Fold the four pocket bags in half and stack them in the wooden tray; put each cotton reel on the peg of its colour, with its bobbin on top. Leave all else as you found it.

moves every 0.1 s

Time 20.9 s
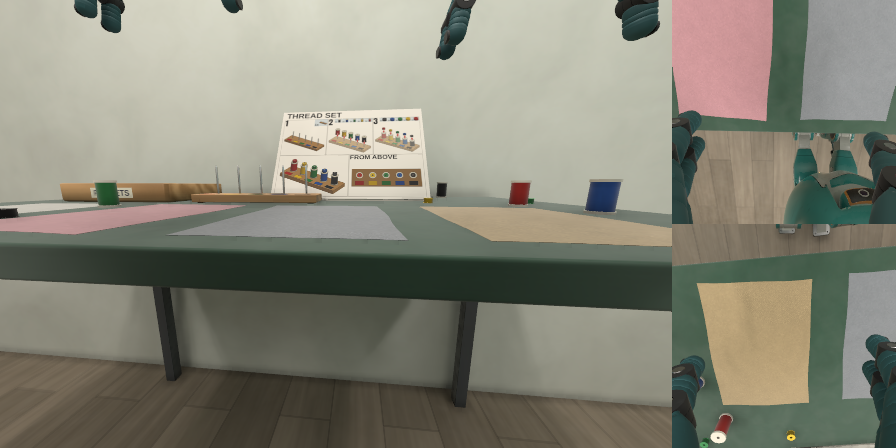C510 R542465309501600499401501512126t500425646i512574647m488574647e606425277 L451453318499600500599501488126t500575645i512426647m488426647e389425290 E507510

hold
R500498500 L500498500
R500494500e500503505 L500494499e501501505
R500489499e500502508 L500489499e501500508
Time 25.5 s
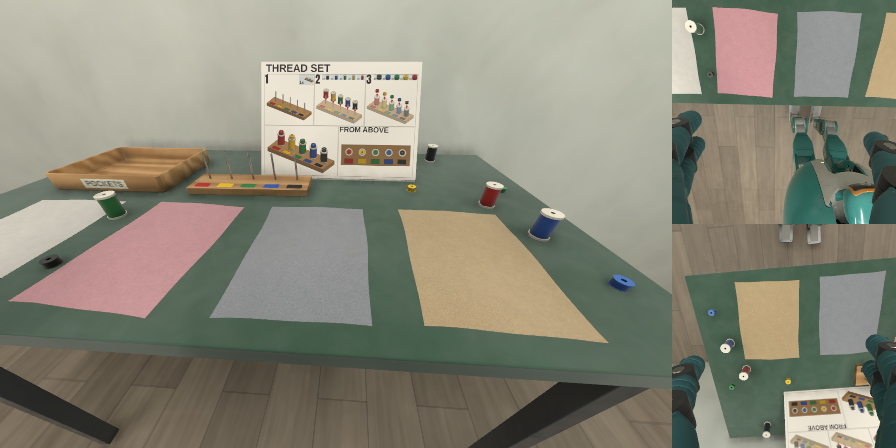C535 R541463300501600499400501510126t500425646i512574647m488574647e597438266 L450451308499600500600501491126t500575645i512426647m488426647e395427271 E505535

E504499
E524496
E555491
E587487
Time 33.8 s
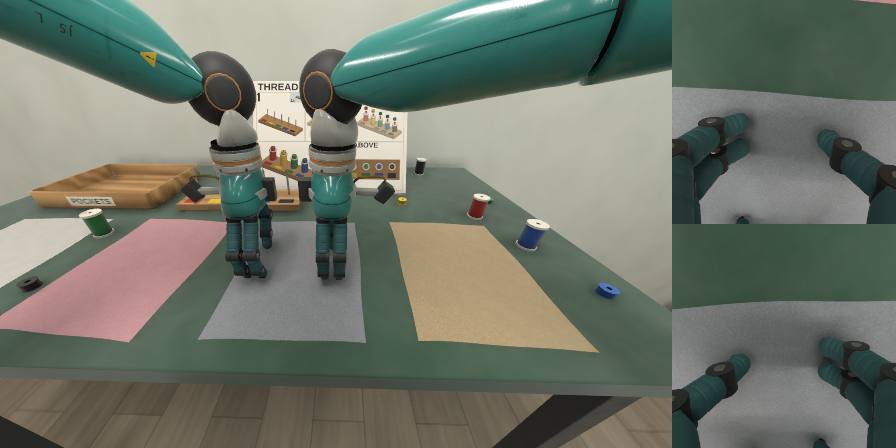C533 R502558321500600500499500400055t500464645i512536647m488536647e564482283 L469558321499600500501500600054t500536646i512464646m488464647e414465285 E503532

R500503501 L500502500
hold
hold
hold
Rt500505500i500496500m500496500 Lt500496499i500503500m500503500
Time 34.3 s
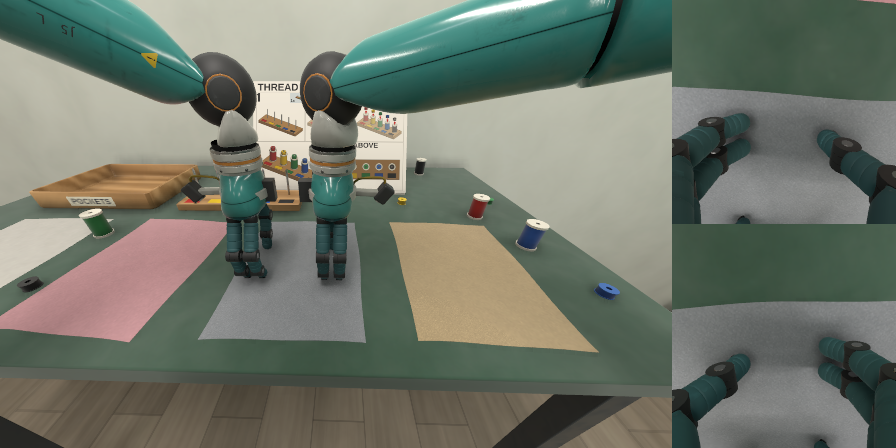C533 R502559321500600500499500400055t500464645i512536647m488536647e563483283 L469558321499600500501500600054t500536646i512465646m488465646e414466285 E503532

Rt500502500i500497500m500498500 Lt500491498i500507499m500507499
Rt500506499i500495499m500494499 Lt500486497i500511499m500511499
Rt500501500i500497500m500497500 Lt500485497i500512498m500513498
Rt500504500i500497500m500497500 L500501501t500504502i500499501m500499501
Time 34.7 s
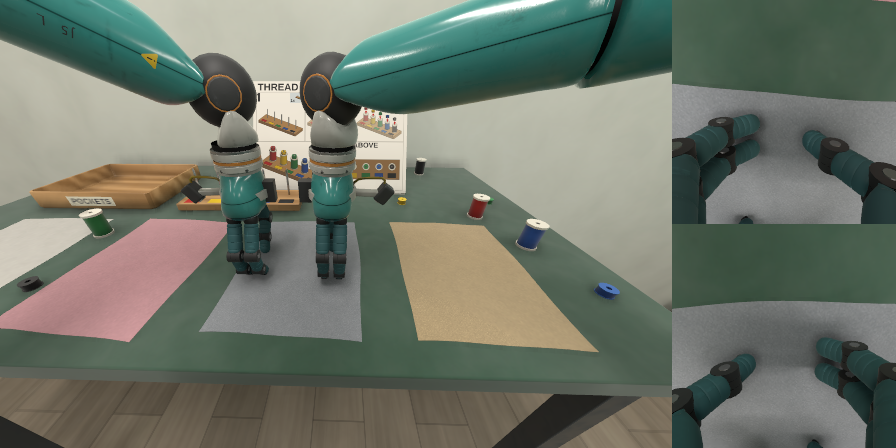C533 R502559321500600499499499400048t500468645i512534646m488533646e563483283 L469559321499600500501500600030t500522643i512474645m488474645e414466285 E503532

R500501501t500509498i500492499m500493499
Rt500501500i500499500m500499500 Li500493502m500492502
Rt500497501i500499501 Lt500506500i500494501m500493501
Ri500501501 Lt500504500i500495501m500494501
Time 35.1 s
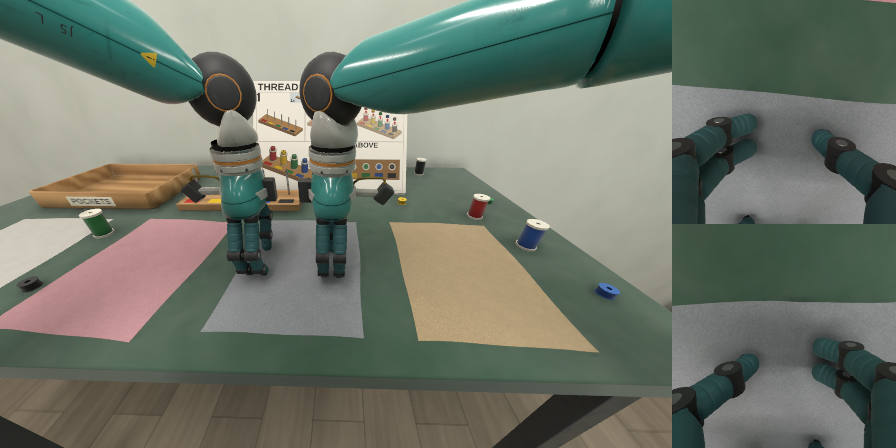C533 R502559321500600500499500400044t500470645i512531646m488531646e563483283 L470558321500600500501500600045t500532645i512470646m488470646e414466285 E503532

R500500500 L500500500i500495501m500494501
Ri500501501 Lt500500501i500495501
Rt500499500 Lt500499500
Lt500499500
hold
Lm500499500
R500502500499500500500 L500502500499500500500i500499500
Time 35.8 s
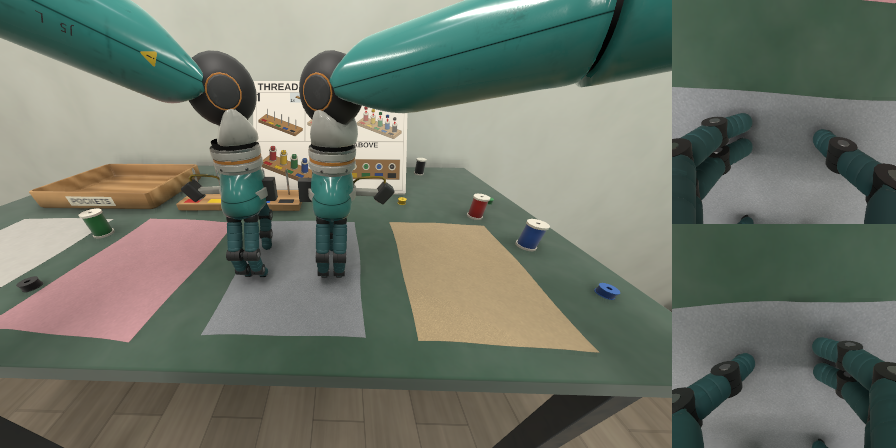C533 R502559321500600500499500400047t500467646i512531647m488532646e563483283 L470558321500600500501500600049t500533646i512466647m488466647e414465285 E503532

R500503500497499500500i500502501 L500503500497500500500
R500503500497499501500 L500503500497500499500i500500501m500501500
Ri500502500 Li500501500
R500504500499500500500 Li500502500m500502500
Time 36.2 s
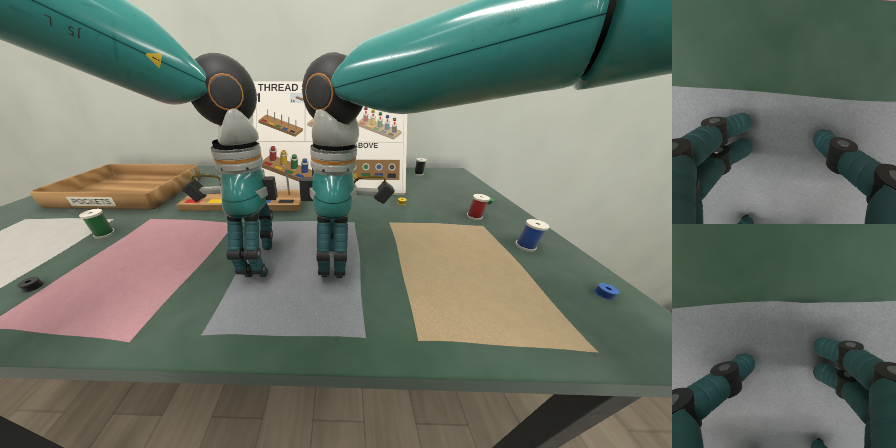C533 R502559321500600497499497400047t500467645i512532647m488532646e563483283 L470558322500600498501502600049t500533645i512466647m488467647e415466285 E503532

Ri500499499m500499500
Rt500503500i500496499m500498500 L500503500t500496499i500504499m500504499
Rt500509498i500491498m500493499 Lt500487497i500510498m500510498
Rt500515497i500488498m500489498 Lt500479494i500516496m500515496
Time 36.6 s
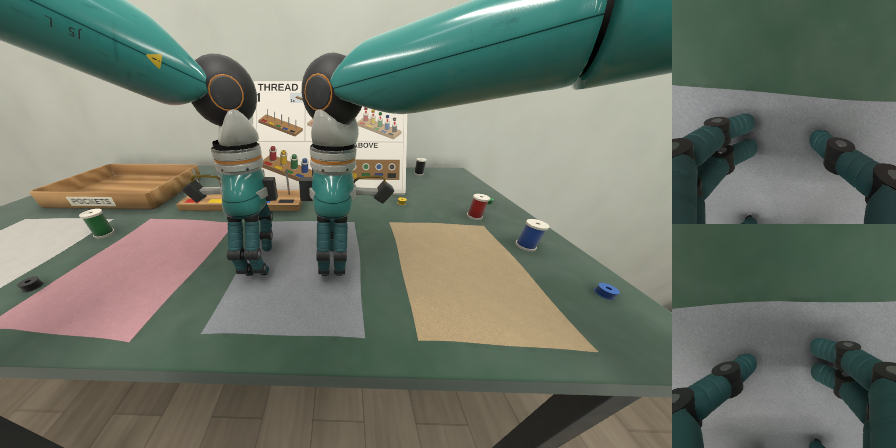C533 R502559321500600498499498400040t500470644i512527646m488528646e562483283 L470559321500600497501503600038t500526644i512470646m488473646e415466285 E503532

Rt500516497i500489498m500489498 Li500515497m500514497
Rt500510498m500493499 Lt500491499m500508499
Rt500503500i500497500m500497500 Lt500512505i500496503m500494503
R500501499t500499501i500500501m500500501 Lt500516506i500489504m500490503
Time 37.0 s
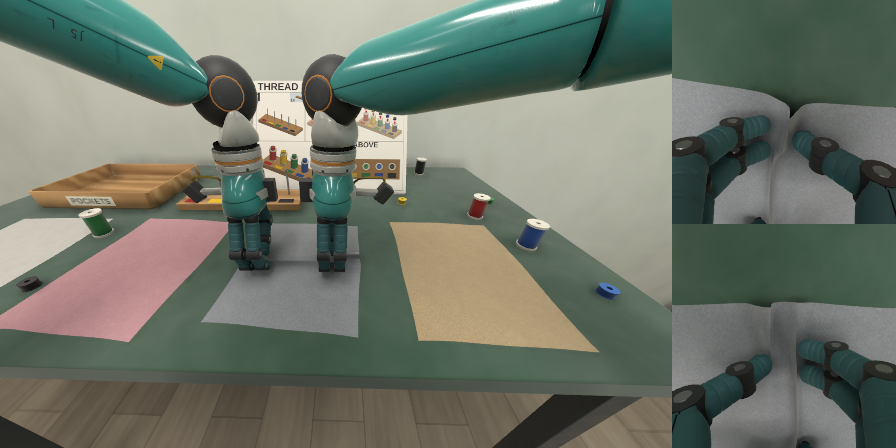C533 R502559321500600497499497400020t500482642i512519645m488520645e562483283 L470559321500600497501503600021t500518643i512480645m488480645e415467285 E503532

Rt500495502i500504501m500504501 Lt500514504i500487504m500489503
Rt500491503i500508502m500507502 Lt500511502i500489502m500494501
Rt500490502i500508501m500507501 Lt500509501i500492501
Rt500489503i500507501 Lt500508501i500493501
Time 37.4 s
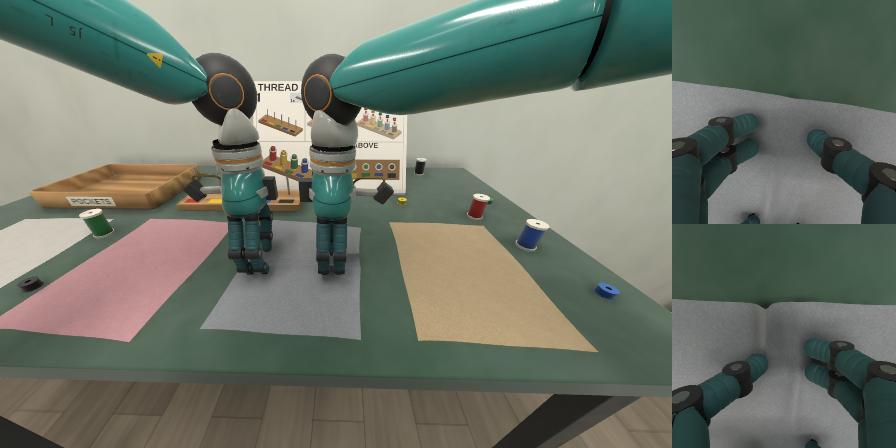C532 R499561322500600497499497400031t500477644i512525646m488525646e559486283 L467561323500600497502503600040t500528645i512471647m488472647e412469287 E503532

Rt500489503i500505501m500504501
Rt500489503 Li500495500
Rt500491502i500500501m500500501 Li500497500m500502500
Rt500495502i500498500m500498500 Lt500498500i500503499m500504499
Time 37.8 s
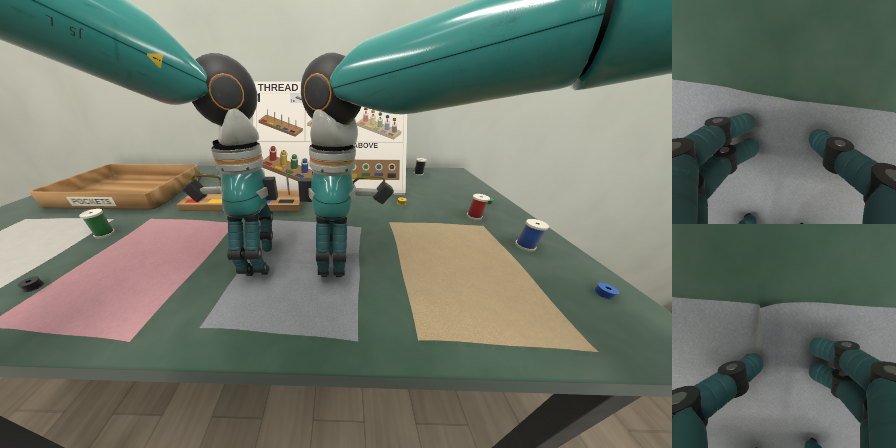C532 R499561322500600497499497400037t500474645i512528647m488528647e560486283 L467561323500600497502503600042t500529645i512469647m488472647e412469287 E503532

Rt500495502 Lt500489498i500512498m500510498
Ri500497500 Lt500480494i500518495m500515495
Rt500496502i500498500m500498500 Lt500479493i500518495m500516495
Rt500501500i500497499m500497499 Lt500484495i500514497m500512497
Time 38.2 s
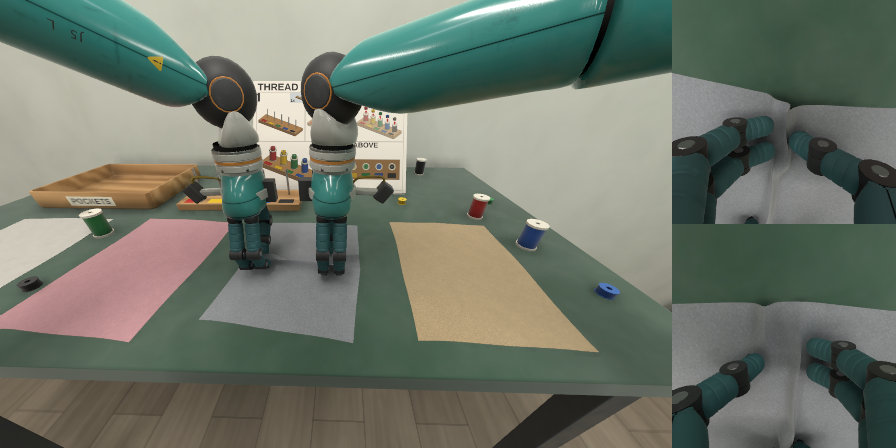C533 R502559321500600497500497400033t500475645i512526647m488526647e562483283 L470559321500600497501503600006t500510640i512486642m488488642e415467285 E503532

Rt500507498i500494498m500493498 Lt500496500i500505500m500505500
Rt500511497i500491498m500490498 Lt500503503i500500502m500500502
Rt500508498i500494499m500493499 Lt500505504
Rt500504500i500497500m500497500 Lt500505503i500498502m500498502
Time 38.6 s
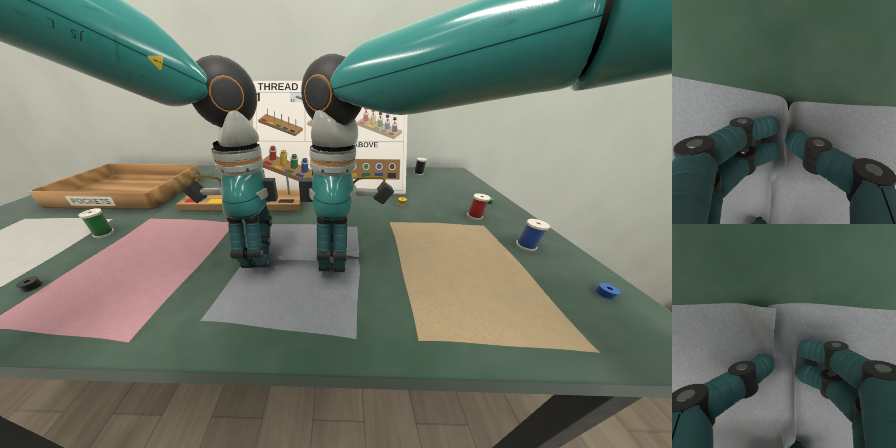C533 R502559321500600497499497400017t500484643i512519645m488517645e562483282 L470559321500600497501503600005t500511642i512488644m488489644e415467285 E503532

Rt500500501 Lt500504503i500498502m500498502
Rt500498502i500500501 Lt500504502i500498502m500498502
Ri500501501m500501501 Lm500498501
hold
Lt500502501
hold
R500502500501500500500t500497501 Li500498501
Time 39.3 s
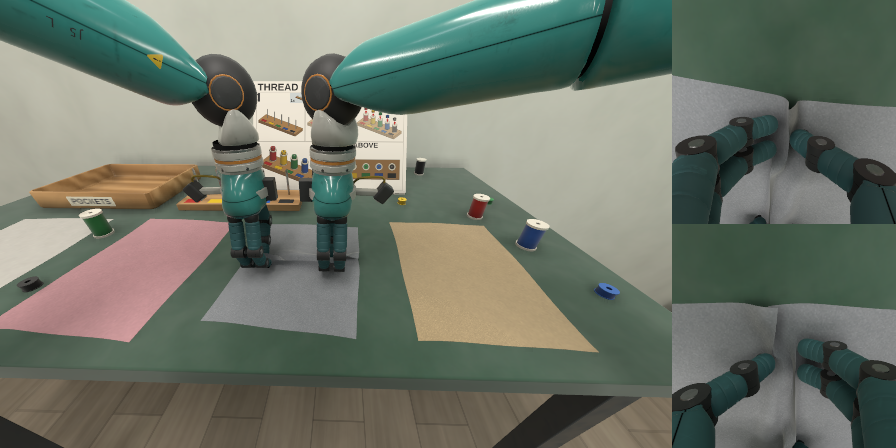C533 R502559321500600497499497400017t500484644i512519646m488518646e562483283 L470559321500600497501503600010t500514644i512487646m488487646e415466285 E503532

R500502499502500500500t500496501 L500502500502500500500t500504502i500496501m500497501
R500502499503500500500t500497502 L500502499503500500500t500503502i500497501m500498501
Rt500506498i500495499m500495498 Lm500498501
Rt500516494i500488497m500488496 Lt500503501i500497501m500498501
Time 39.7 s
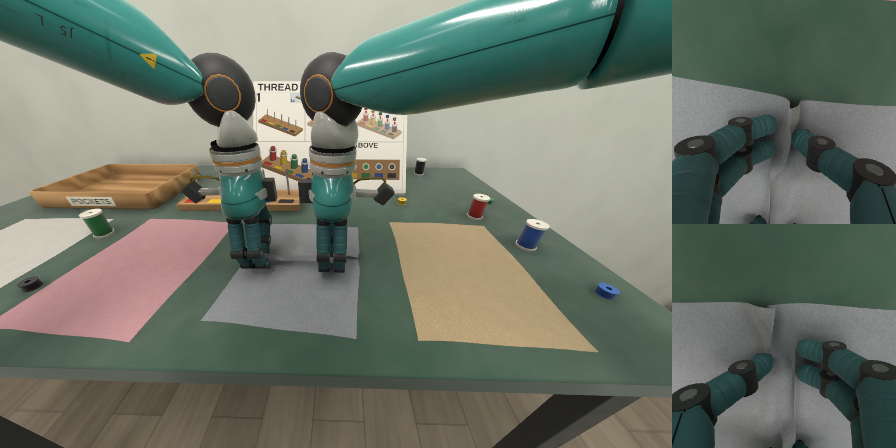C533 R502559321500600500500500400018t500483645i512518646m488517646e564483283 L470558321500600500501500600012t500515645i512486646m488486646e414466285 E503532

Rt500523489i500483494m500482493
Rt500519491i500484494m500485494 Lt500497501i500503501m500504501
Ri500488496m500488496
R500500501t500512495
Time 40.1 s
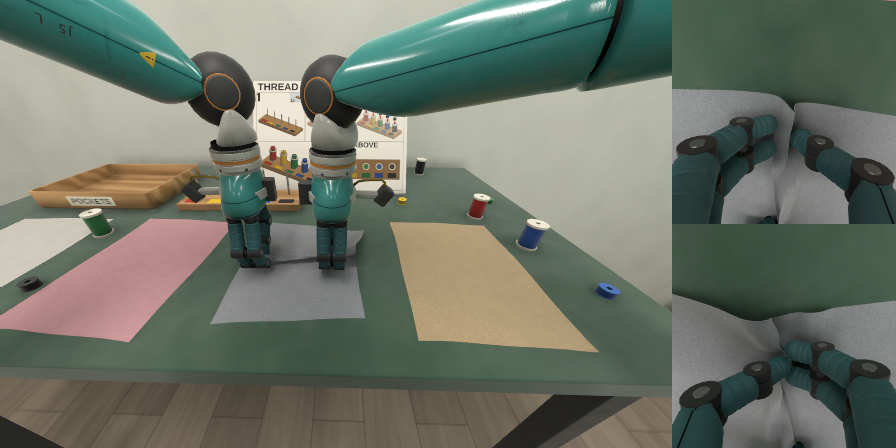C533 R502559321500600500500500400000t500496640i512509643m488508643e563483283 L470558321500600500501500600009t500513646i512487647m488487647e414466285 E503532

Rm500488496 Lt500495500i500505500m500506500
Rt500513494i500488495m500488495 Lt500494500i500505500m500506500
Rt500514493m500487495 Lt500494500i500505500m500506500
Ri500487494 Lt500494500i500505500m500506500
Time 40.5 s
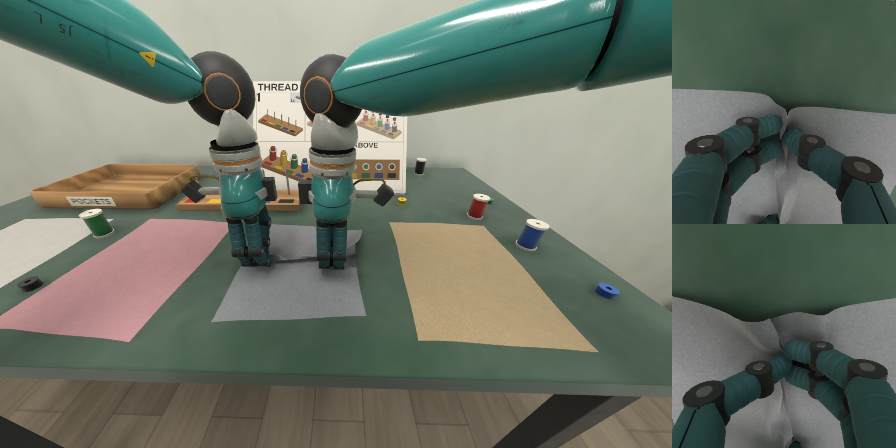C533 R502559321500600500499500400000t500497641i512508644m488507644e563483283 L470558321500600500501500600000t500508646i512491647m488492647e414466285 E503532

Rt500514492i500486494m500486494 Lt500494500i500506500m500507500
Rt500515492 Lm500502499
Lt500497499i500507500
Rm500485493 Lt500489494i500509496m500511495
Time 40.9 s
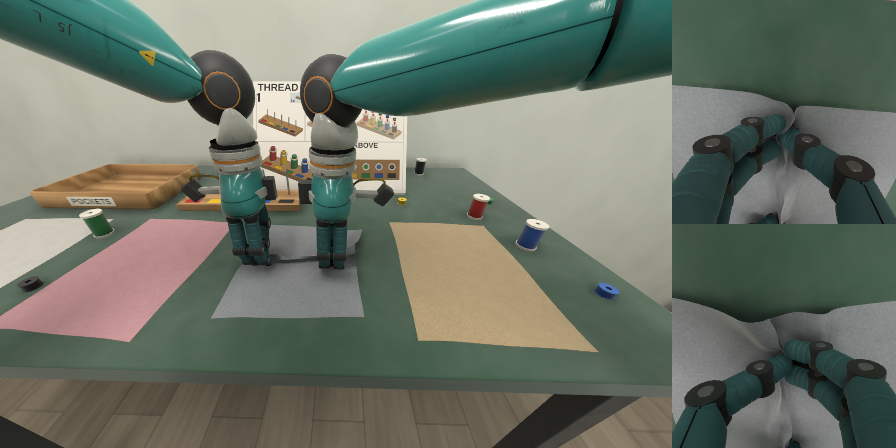C532 R499562322500600500499500400000t500497642i512508645m488507645e561486283 L467560323500600500502500600000t500506647i512494648m488492648e411468287 E503532

Rt500515491i500485493 Lt500480489i500516492m500518492
Lt500472482i500522487m500524488
hold
hold
Lt500474484i500521489
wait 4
L499503501
R500500501 L499502501
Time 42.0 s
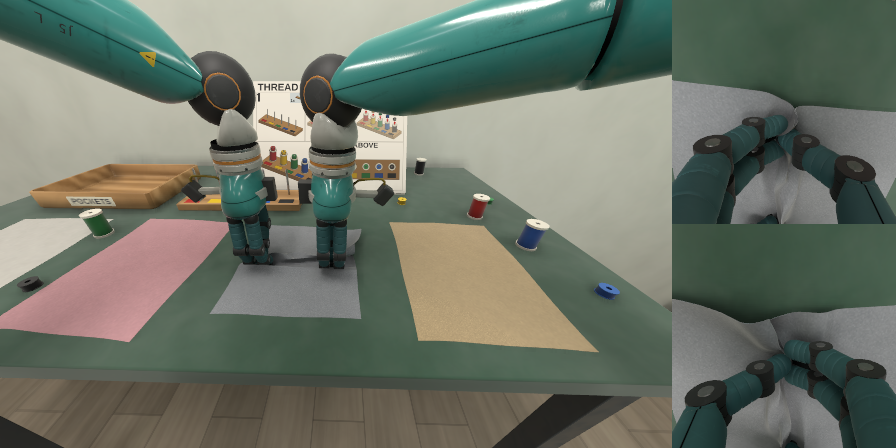C533 R502559321500600500500500400000t500497642i512508645m488507645e563483283 L470558321500600500501500600000t500504646i512495647m488494647e414466285 E503532

R500497501 L499500500
R500494500 L499497500
R501491500 L500493500
R501490500t500516491 L500490500
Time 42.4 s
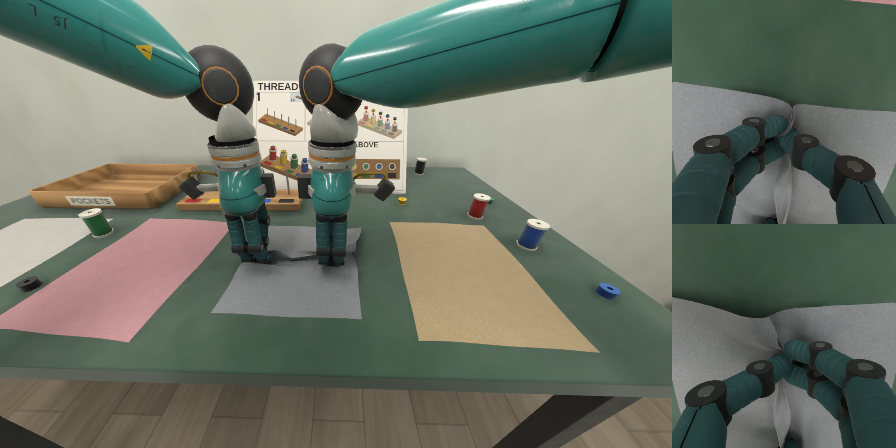C533 R502557321500600500499500400000t500497642i512508645m488507645e564482283 L470556321500600500501500600000t500504646i512495647m488495647e414465285 E503532

R500489500 L500490500
R500489500 L499489500
R501487500m500485493 L499487500
R501484500 L500484500
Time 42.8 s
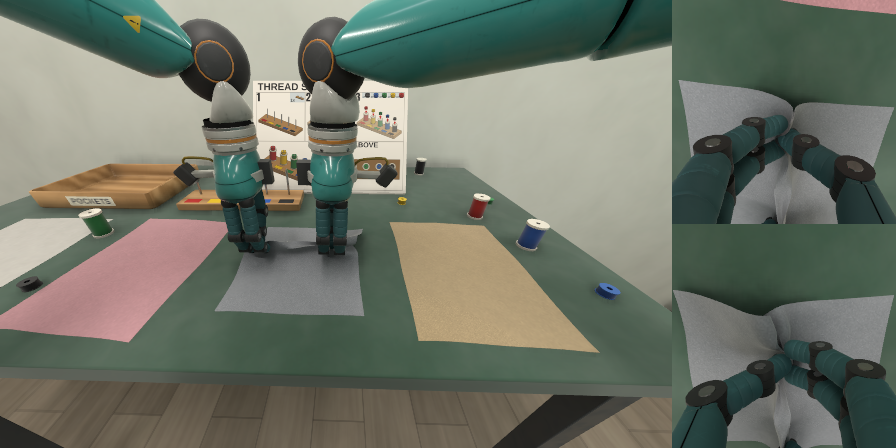C533 R502551321500600500499500400000t500497642i512508645m488507645e565479283 L470551321501600500501500600000t500504646i512495647m488495647e412462284 E503532

R500481500 L500482500500500501500
R500479500 L500480500
R500479500i500484493 L500479500
R500479499 L499479500
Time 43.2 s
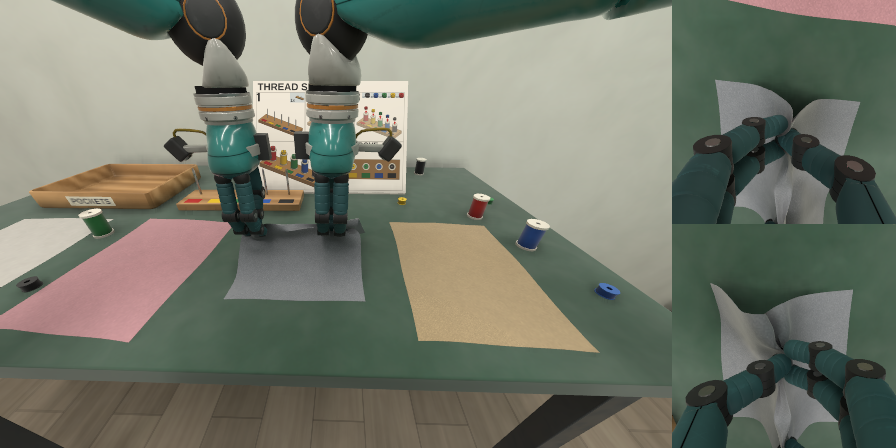C533 R502543321500600500499500400000t500497642i512508645m488507645e566475284 L470543321500600500501500600000t500504646i512495647m488495647e411457284 E503532

R500479499m500484493 L499478500
R501478500 L500478500
R501478500t500517490m500484492e501485501 L500478500
R500478500 L500479499
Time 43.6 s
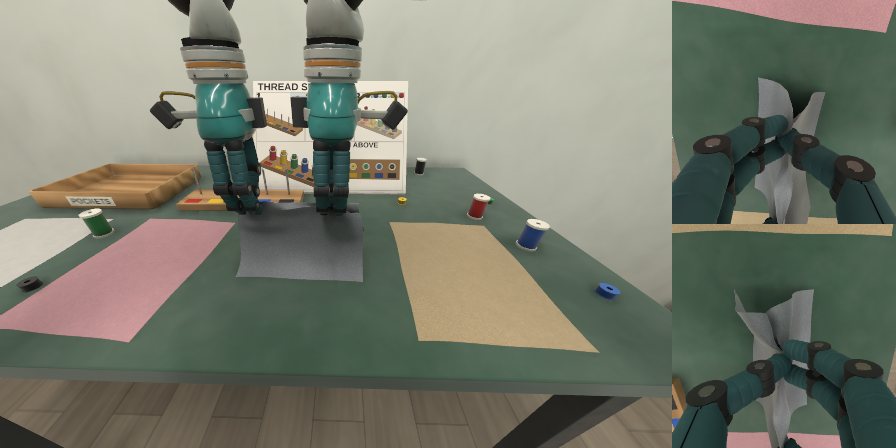C533 R502533321500600500499500400000t500497642i512507645m488506645e567469284 L470533321500600500501500600000t500504646i512495647m488495647e410452282 E503532

R500479500 L499478500
R501479500 L499479500
R501478500 L500478500
R501478500 L500478500
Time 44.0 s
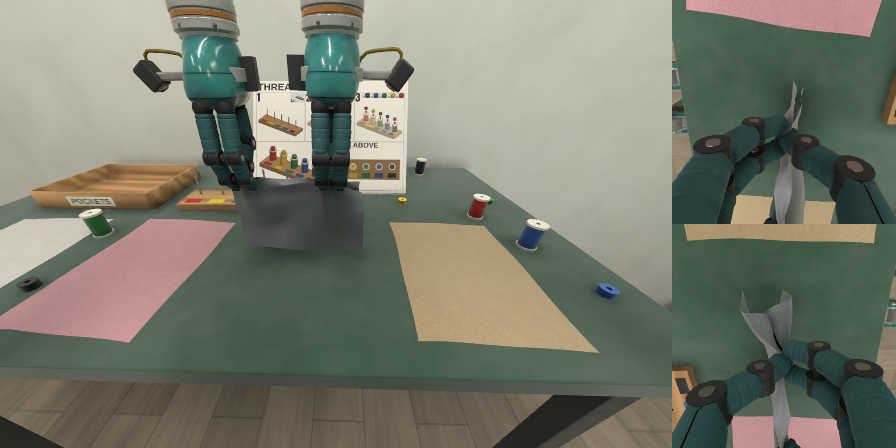C533 R502524321500600500499500400000t500497642i512507645m488506645e567464285 L470524321500600500501500600000t500504646i512495647m488495647e409447281 E503532

R500478500 L500479500e500486497
R500479500 L499479500
R500482500 L499481500
R501485500 L500485500
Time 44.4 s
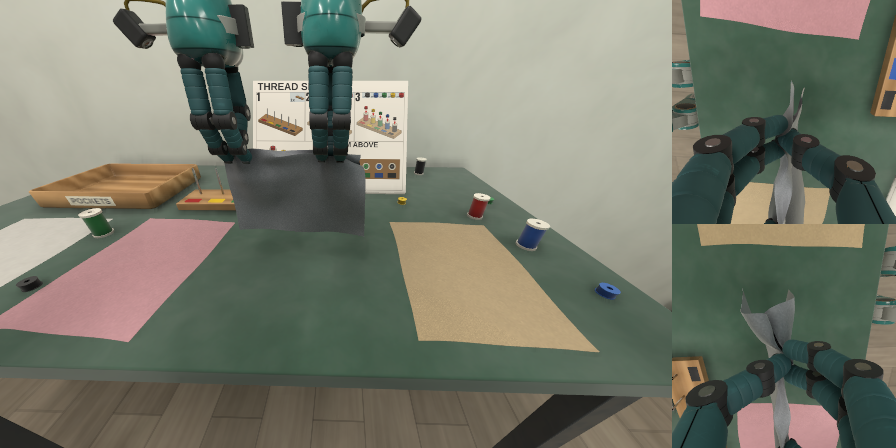C533 R502515321500600500499500400000t500497642i512507645m488506645e567460285 L470514321500600500501500600000t500504646i512495647m488495647e409442280 E503532

R501491500 L500491500
R500495500
L499499501
hold
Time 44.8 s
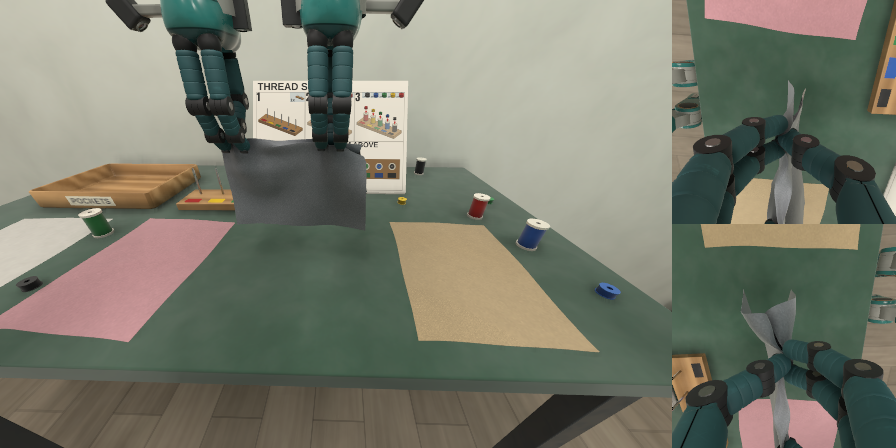C533 R502512321500600500499500400000t500497642i512507645m488506645e567458285 L470512321500600500501500600000t500504646i512495647m488495647e409441280 E503532

L500500500
hold
hold
hold
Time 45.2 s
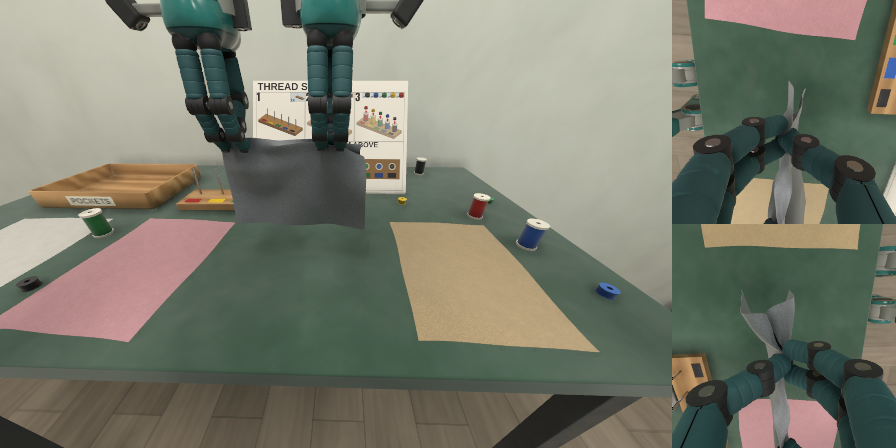C533 R502512321500600500499500400000t500497642i512507645m488506645e567458285 L470512321500600500501500600000t500504646i512495647m488495647e409441280 E503532

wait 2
B501502500
B501505500
B501507500
B502510500
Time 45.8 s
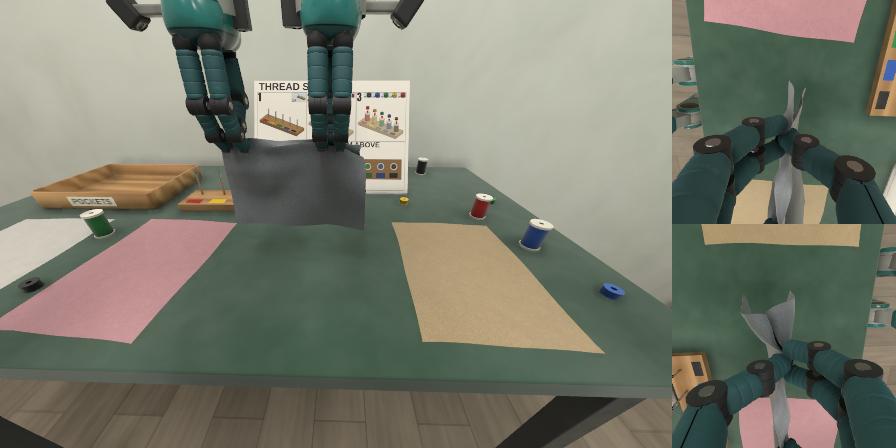C533 R501512321500600500499500400000t500497642i512507645m488506645e566458285 L469512321500600500501500600000t500504646i512495647m488495647e408441280 E503532

B503512500
B503514500
B503516500
B504519500
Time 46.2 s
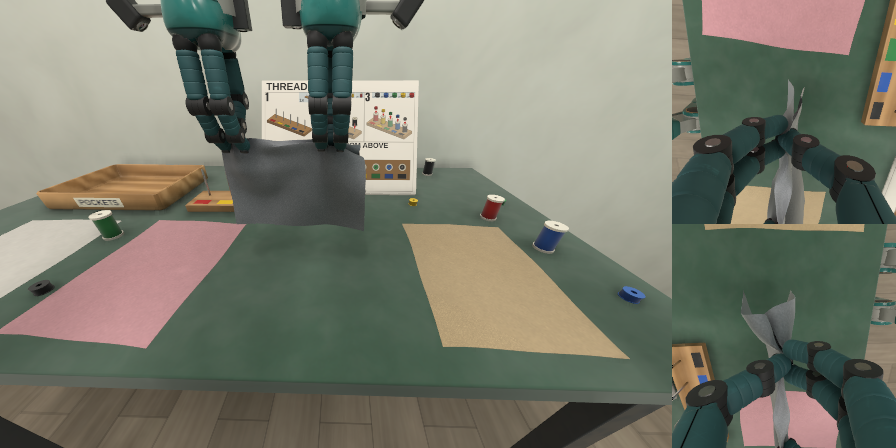C531 R500513322500600500500500400000t500497642i512507645m488506645e565459286 L468513322500600500500500600000t500504646i512495647m488495647e407442280 E503532

R500500500 B505521500
B505523500
B505525500
B506527500
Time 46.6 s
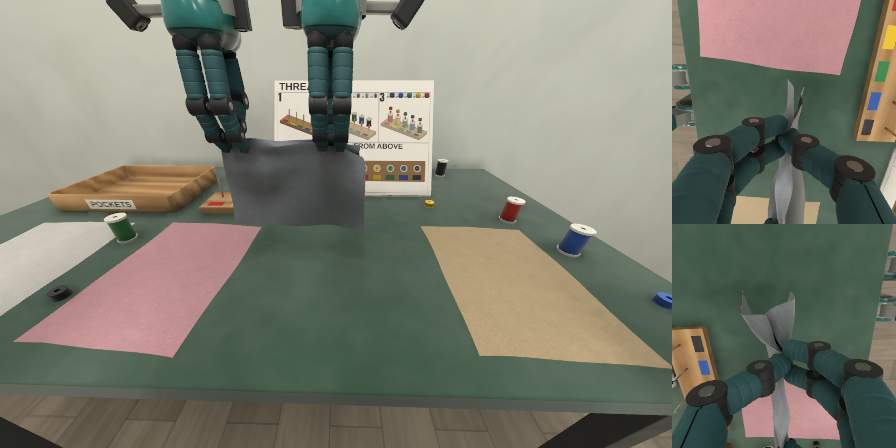C531 R495510318500600500498500400000t500497642i512507645m488506645e560457281 L463510319500600500502500600000t500504646i512495647m488495647e402439278 E503532

B506529500
B506531500
B507532500
B508533500
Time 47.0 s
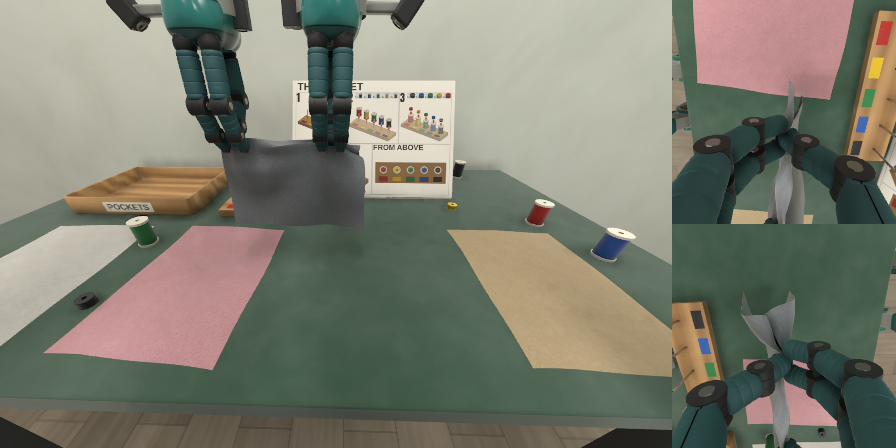C532 R496513324500600500500500400000t500497642i512507645m488506645e561460288 L464513324500600500500500600000t500504646i512495647m488495647e404442282 E503532

B508535500
B507536500
B508537500
B508538500
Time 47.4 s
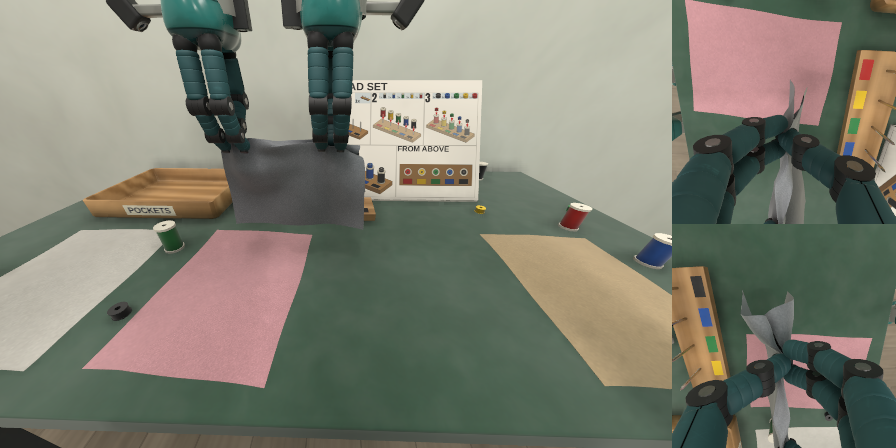C532 R498514322500600500499500400000t500497642i512507645m488506645e562460285 L465514322500600500501500600000t500504646i512495647m488495647e405443281 E503532

B508539500
B508540500
B509540499
B509540499
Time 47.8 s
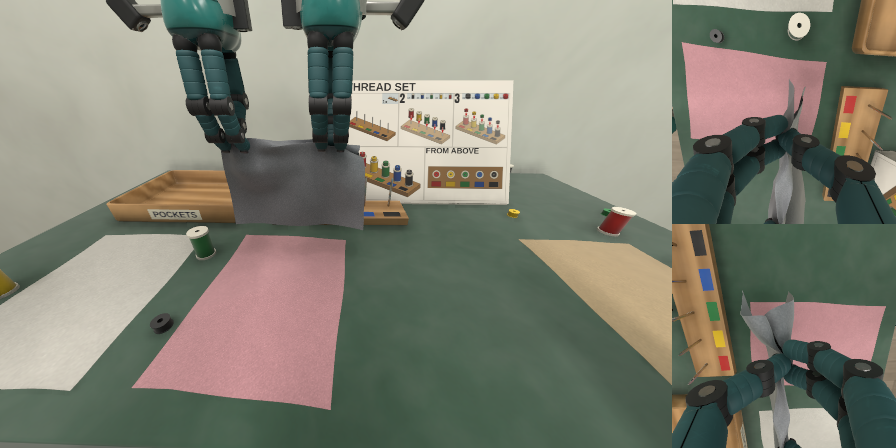C532 R497515320500600500499500400000t500497642i512507645m488506645e562461284 L465515321500600500502500600000t500504646i512495647m488495647e404444280 E503532

B509541500
B509541500
B509541500
B508540500
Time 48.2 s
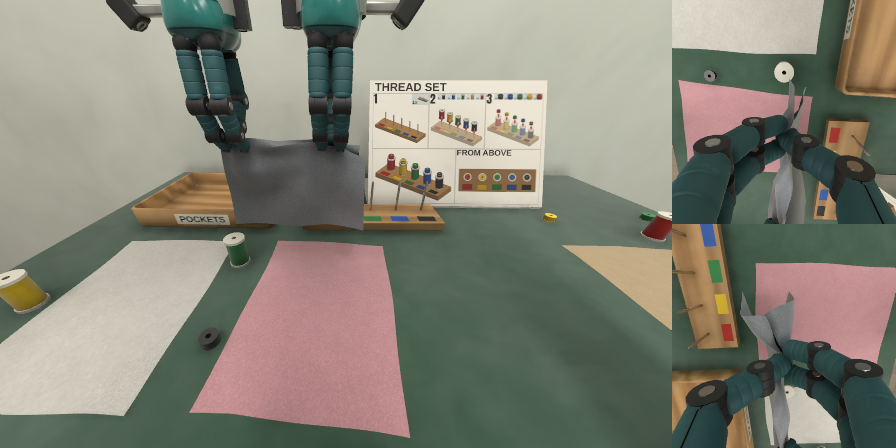C532 R498513322500600500499500400000t500497642i512507645m488506645e563460286 L466513323500600500501500600000t500504646i512495647m488495647e405443282 E503532

B508540500
B508540500
B509539500
B509538500
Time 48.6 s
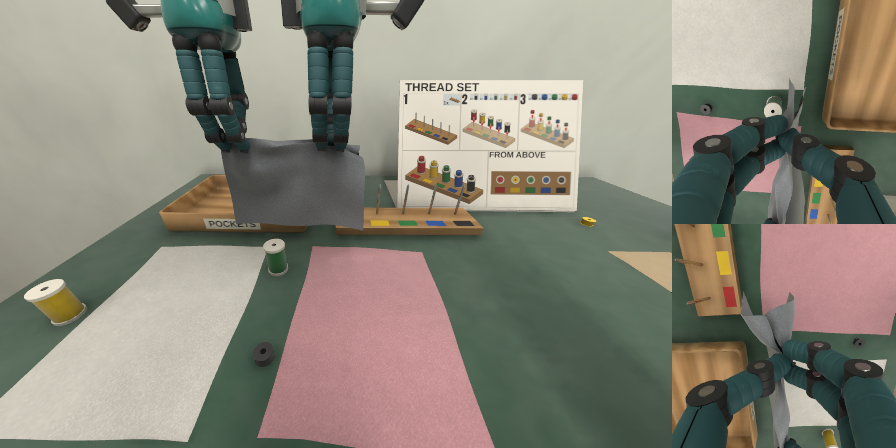C532 R497515323500600500499500400000t500497642i512507645m488506645e562461286 L465515323500600500501500600000t500504646i512495647m488495647e405444282 E503532

B508538500
B507537500
B507535500
B507533500
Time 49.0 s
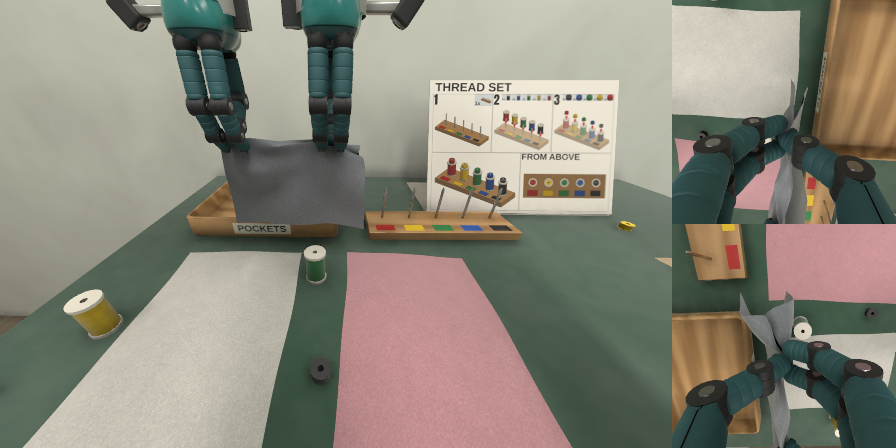C532 R498510325500600500499500400000t500497642i512507645m488506645e563457288 L466510325500600500501500600000t500504646i512495647m488495647e405439284 E503532

B507532500
B507531500
B507530500
B506528500
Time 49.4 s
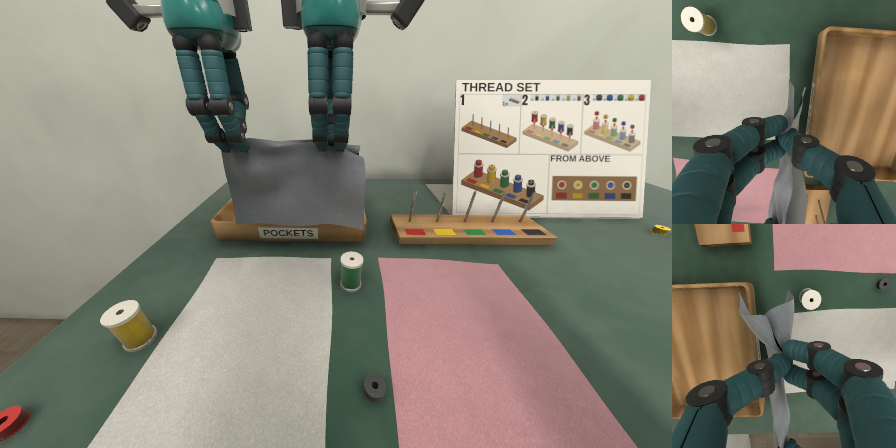C533 R493515321500600500499500400000t500497642i512507645m488506645e558461285 L461515322500600500501500600000t500504646i512495647m488495647e400444281 E503532

B505525500
B505523500
B505521500
B504519500
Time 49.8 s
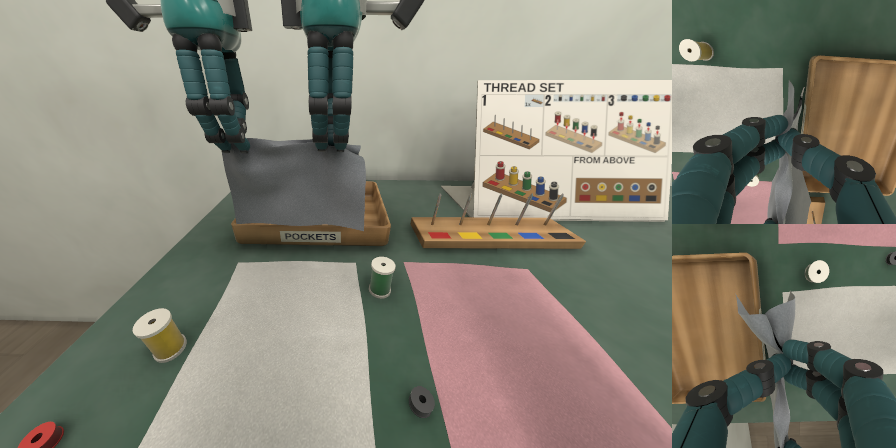C532 R497513320500600500499500400000t500497642i512507645m488506645e561459283 L465513320500600500502500600000t500504646i512495647m488495647e404442279 E503532

B503517500
B503515500
B503513500
B502510500
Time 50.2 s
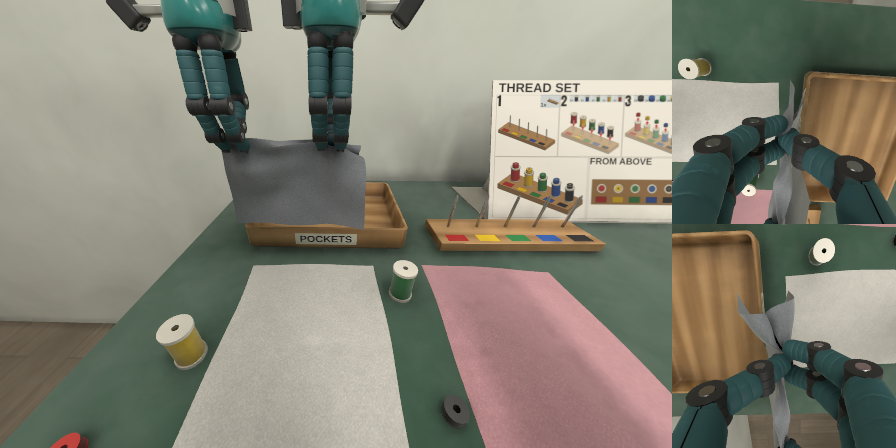C532 R500515323500600500499500400000t500497642i512507645m488506645e565461287 L467515324500600500501500600000t500504646i512495647m488495647e407444282 E503532

B502507500
B501505500
hold
hold
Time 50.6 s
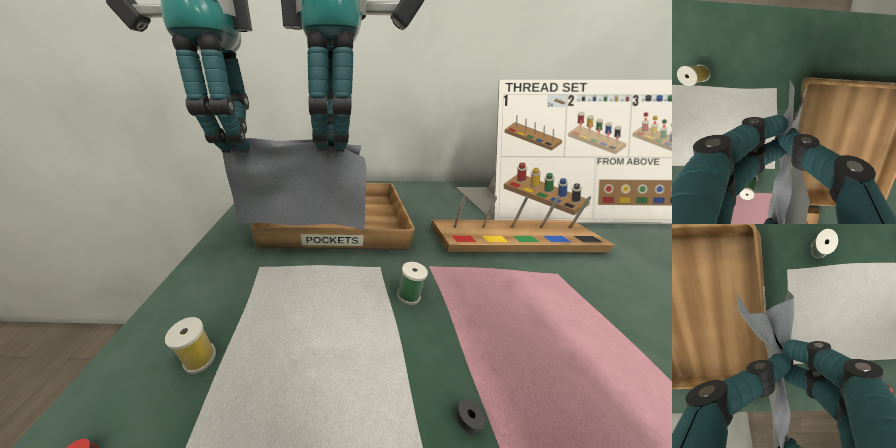C532 R502514326500600500499500400000t500497642i512507645m488506645e567461290 L469514327500600500501500600000t500504646i512495647m488495647e409443285 E503532

hold
hold
hold
hold
R500500500
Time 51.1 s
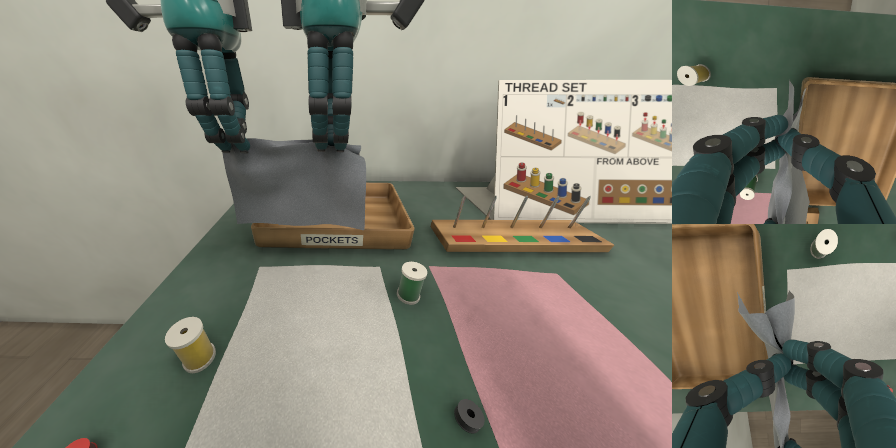C532 R502513323500600500498500400000t500497642i512507645m488506645e566460286 L469513323500600500502500600000t500504646i512495647m488495647e409443282 E503532

hold
R501500501 L501500501
R502500504501500500500 L502500504501500500500
R504500509503500500500 L504500508503500500500
R507501513504500500500 L507500513504500500500
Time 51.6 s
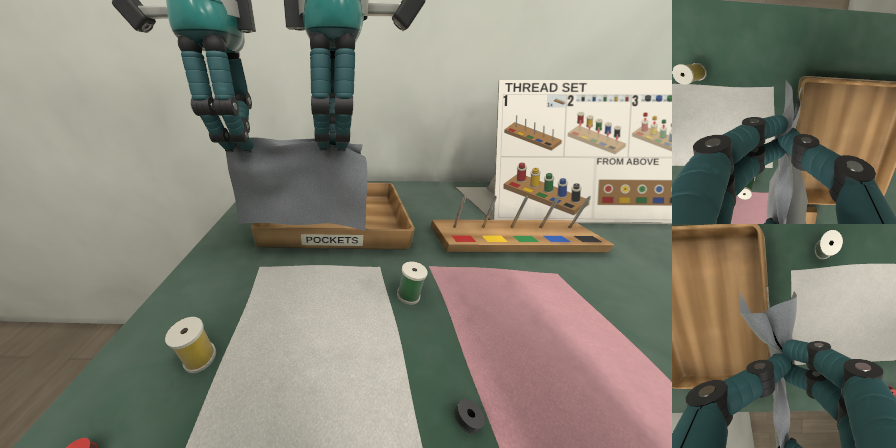C532 R502514328500600502499502400000t500497642i512507645m488506645e567461290 L470514329500600502501498600000t500504646i512495647m488495647e410444286 E503532

R510501518505500500500 L509501518505500500500
R512501522506500500500 L511501522506500500500
R512500524507500500500 L511501523507500500500
R512501524507500500500 L512501523507500500500
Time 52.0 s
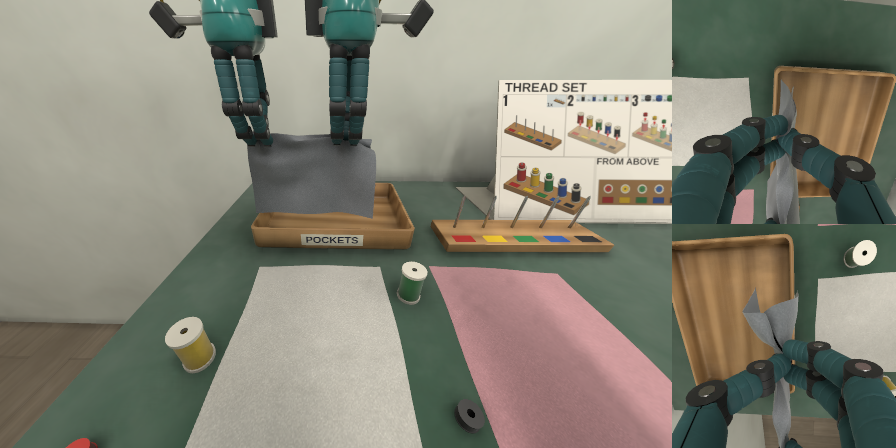C532 R507515337500599510499510401000t500497642i512507645m488506645e569461290 L475515338500599510501490599000t500504646i512495647m488495647e415445289 E503532

R512501523507500500500 L512501523507500500500
R512501523507500500500m500484492 L511502523507500500500
R512500524507500500500 L511502523507500499500
R511502524507500500500 L510502523507500499500
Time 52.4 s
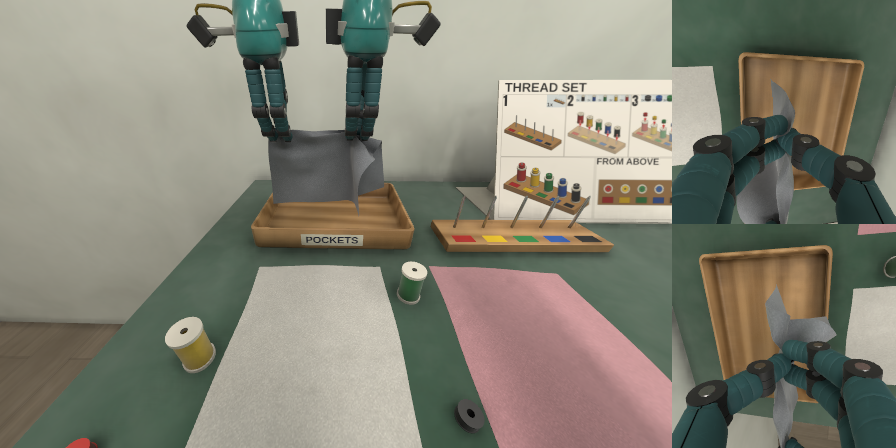C532 R512514344500598520499520402000t500497642i512507645m488506645e570460285 L480514344500598520502480598000t500504646i512495647m488495647e421446288 E503532

R509504524507500500500 L509504524507500500500
R507506524507501500500 L507507524506500500500
R504509524506500499500 L504509524506499500500
R502512523505500499500 L501511523506499500500
